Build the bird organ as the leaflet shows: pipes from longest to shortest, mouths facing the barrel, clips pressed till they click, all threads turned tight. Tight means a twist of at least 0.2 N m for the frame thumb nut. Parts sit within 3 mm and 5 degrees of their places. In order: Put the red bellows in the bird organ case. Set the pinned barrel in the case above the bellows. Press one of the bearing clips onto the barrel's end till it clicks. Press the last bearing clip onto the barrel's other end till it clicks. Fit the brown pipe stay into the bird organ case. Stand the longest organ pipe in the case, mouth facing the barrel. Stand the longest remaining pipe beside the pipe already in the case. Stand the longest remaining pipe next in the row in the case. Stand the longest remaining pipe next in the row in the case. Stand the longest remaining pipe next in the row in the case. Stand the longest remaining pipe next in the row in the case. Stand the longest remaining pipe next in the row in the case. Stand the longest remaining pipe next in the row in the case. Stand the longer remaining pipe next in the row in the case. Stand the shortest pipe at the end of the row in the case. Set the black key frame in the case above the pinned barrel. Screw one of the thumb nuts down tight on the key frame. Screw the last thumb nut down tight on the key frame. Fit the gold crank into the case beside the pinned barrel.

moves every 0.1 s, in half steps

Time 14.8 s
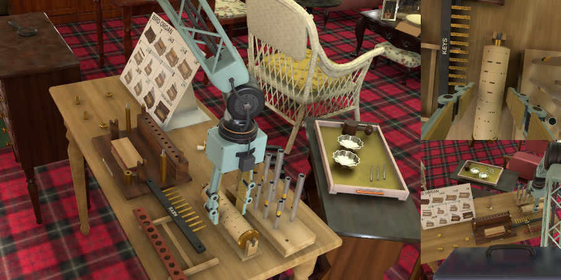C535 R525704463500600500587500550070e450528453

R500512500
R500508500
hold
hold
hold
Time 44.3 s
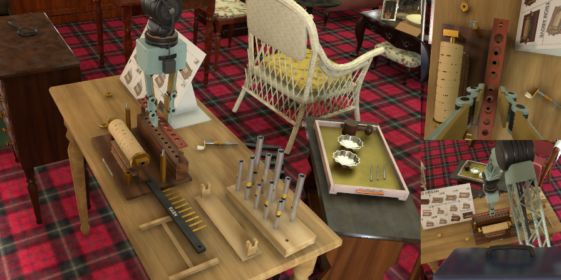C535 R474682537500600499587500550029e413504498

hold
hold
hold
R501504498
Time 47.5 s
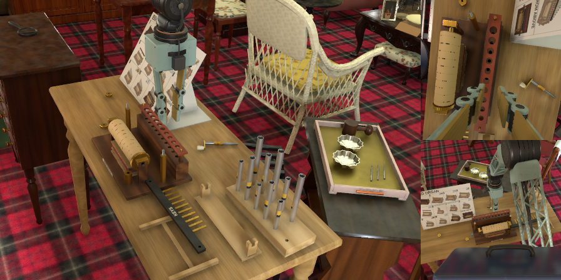C535 R483675531500600500587500550028e415502491

R590472438500498500500
R593474437
R591472437
R591474437
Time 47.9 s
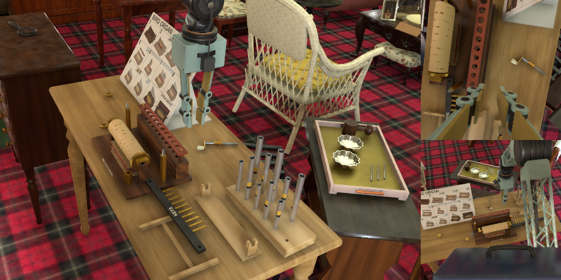C535 R501669518499600501586500551028e423505482

R591474437
R593472437
R590472438499498498500
R588472438
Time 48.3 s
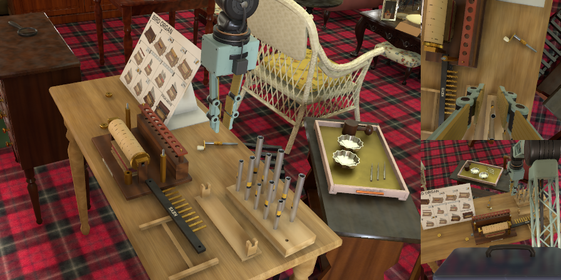C535 R520663505499600501586501551028e431509473

R590476438
R592474439
R590478438
R590484438
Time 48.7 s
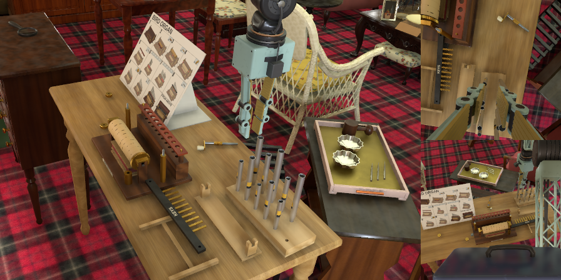C535 R539657492499600501586501552028e440516466

R585496441499498496500
R577506449
R554510463
R533510480
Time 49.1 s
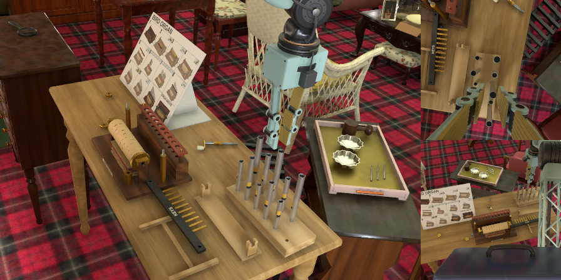C535 R554657482499600501585501553028e448527460

R515506492
hold
hold
hold
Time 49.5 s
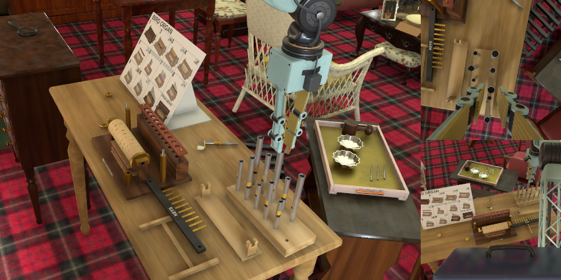C535 R556658481500600501585500553028e449528459

R499508502498500499500
R499520502
R499532502
R500536500
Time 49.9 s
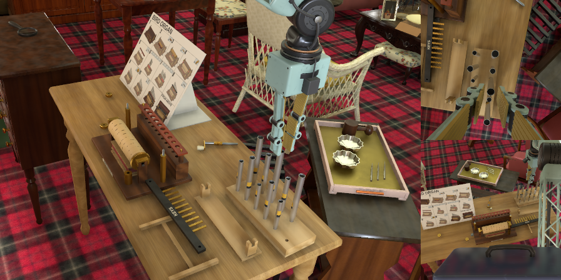C535 R556662481500600500585500553028e450529460

R500530500
R500522500500500500484
R500510500
R500506500
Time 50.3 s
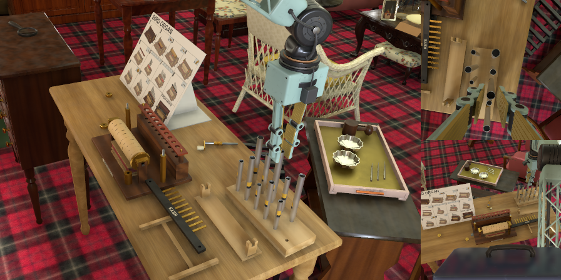C535 R556666481500600500585500553023e451531460

hold
hold
R500502500
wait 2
R500484500
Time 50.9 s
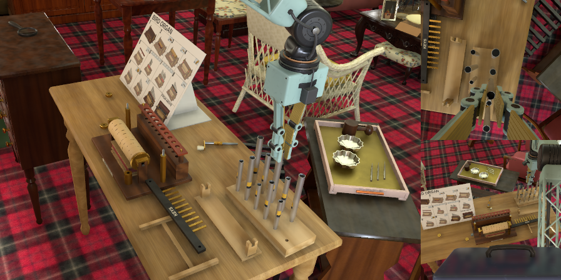C535 R556666481500600500585500553016e451531460

R500460500
R500422500
R500398500
R500384500
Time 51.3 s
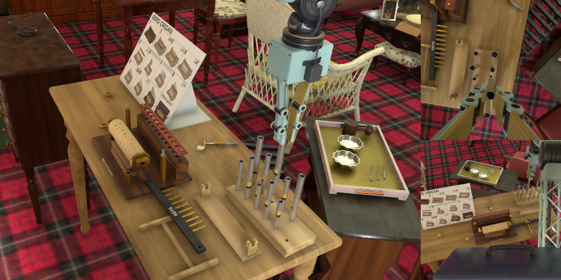C535 R556650481501600500585500553016e448525460

R500382500
R497386503499502502500
R489388509
R470402527
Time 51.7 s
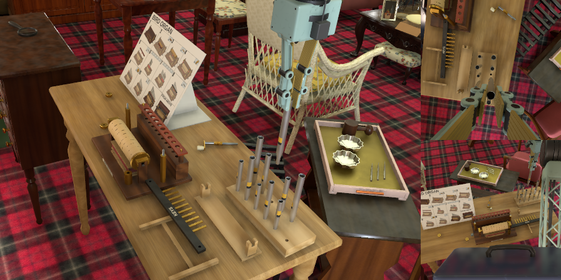C535 R554626482501600500586500552016e442517459

R450418544
R429448561
R418474570
R412492575
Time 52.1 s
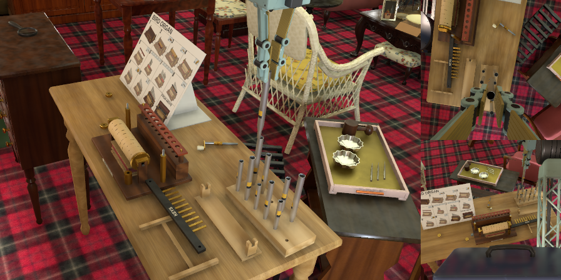C535 R539617495502600499586499552016e430505464

R412496575501502502500
R412500575
R410500574
R410500574
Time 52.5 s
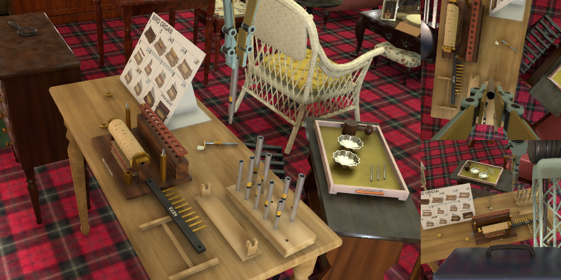C535 R521617510502600499586499551016e417495470

R412498575
R412500575
R412500575
R412502575
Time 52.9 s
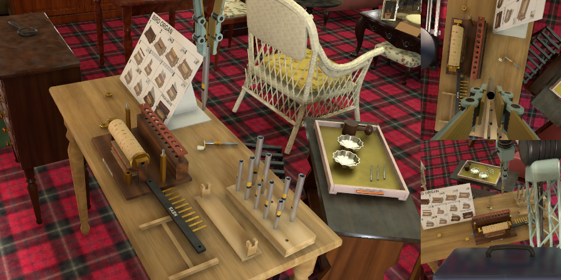C535 R502617526502600499586499551016e405488477

R412508575
R413520573
R415530571501502502500
R418540568
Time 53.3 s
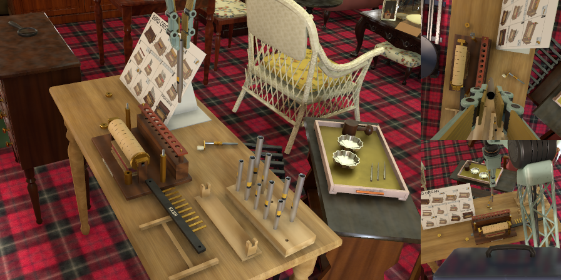C535 R484622541502600499586499550016e395484483

R421550567
R423558565
R426560562
R432556557
